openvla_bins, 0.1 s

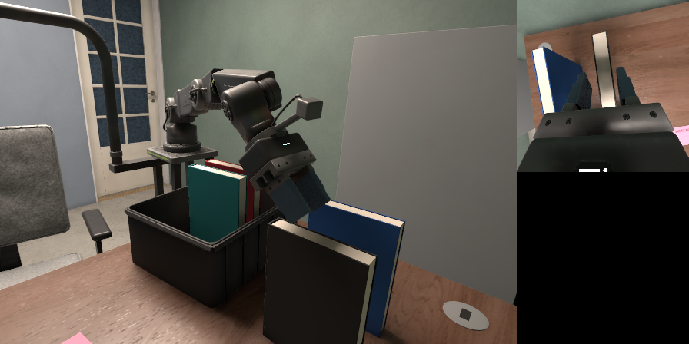R 68 47 419, 51 83 -23, -66 20 -72, 42. Camera 425, 3 -96 -29

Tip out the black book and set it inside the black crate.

128 134 130 128 128 128 113
